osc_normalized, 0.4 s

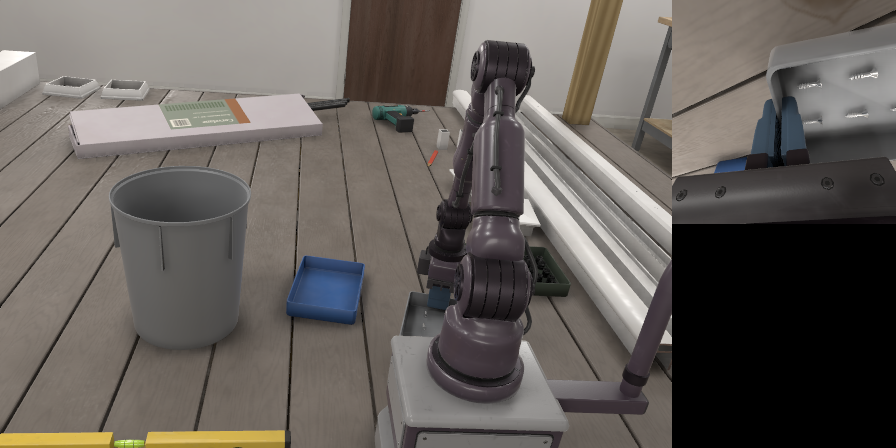R 302 -22 88, 0 0 -100, -96 26 0, 2. Camera -650 254 723, 89 -7 -45, -4 -100 8

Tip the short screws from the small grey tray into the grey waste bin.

[-0.048, 0.128, 0.412, 0.001, 0.000, -0.438, 1.00]
